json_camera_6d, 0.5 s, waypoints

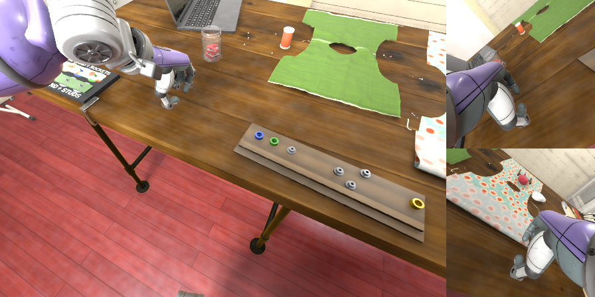R 576 156 224, 1 58 82, 54 -69 48, 19, tips 17 23 106, 17 71 108, 6 43 74, -10 40 66. L -93 -110 447, 1 55 84, -48 74 -47, 11, tips 17 -28 106, 17 -66 107, 6 -44 74, -10 -41 66. Base. Head 11 55. Camera 354, 0 -57 -82
{"right": {"position": [0.576, 0.156, 0.224], "rotation": [-0.842, -0.438, 0.314, 0.539, -0.690, 0.483], "gripper": 0.019, "thumb": [0.017, 0.023, 0.106], "index": [0.017, 0.071, 0.108], "middle": [0.006, 0.043, 0.074], "ring": [-0.010, 0.040, 0.066]}, "left": {"position": [-0.093, -0.110, 0.447], "rotation": [0.878, 0.395, -0.270, -0.478, 0.739, -0.474], "gripper": 0.011, "thumb": [0.017, -0.028, 0.106], "index": [0.017, -0.066, 0.107], "middle": [0.006, -0.044, 0.074], "ring": [-0.010, -0.041, 0.066]}, "base": [0.000, 0.000, 0.000], "head": [0.199, 0.960]}

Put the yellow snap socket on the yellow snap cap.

{"right": {"position": [0.576, 0.156, 0.224], "rotation": [-0.842, -0.438, 0.314, 0.539, -0.691, 0.482], "gripper": 0.019, "thumb": [0.017, 0.023, 0.107], "index": [0.016, 0.071, 0.108], "middle": [0.006, 0.043, 0.075], "ring": [-0.010, 0.040, 0.065]}, "left": {"position": [0.081, -0.038, 0.396], "rotation": [0.597, 0.658, -0.460, -0.802, 0.509, -0.313], "gripper": 0.012, "thumb": [0.017, -0.029, 0.106], "index": [0.017, -0.066, 0.107], "middle": [0.006, -0.044, 0.075], "ring": [-0.010, -0.041, 0.066]}, "base": [0.000, 0.000, 0.000], "head": [0.200, 0.960]}
